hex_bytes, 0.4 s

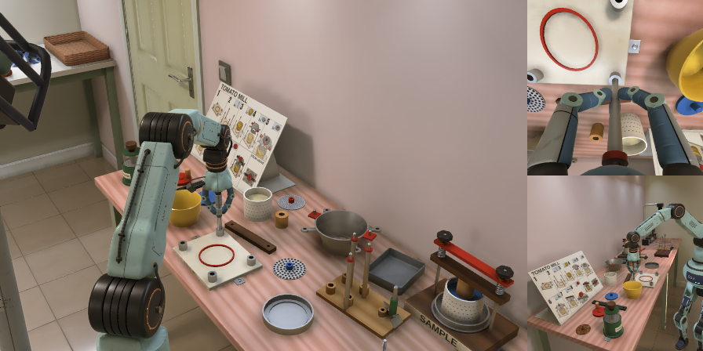R -140 944 1460, 0 100 0, -12 0 99, 11, tips 0 -14 145, 12 7 146, -12 6 146. Base. Camera 1043, 0 49 87, 100 0 0

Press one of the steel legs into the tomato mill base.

806804779800800800C878007BF80A84782C80A7C7823809800800800
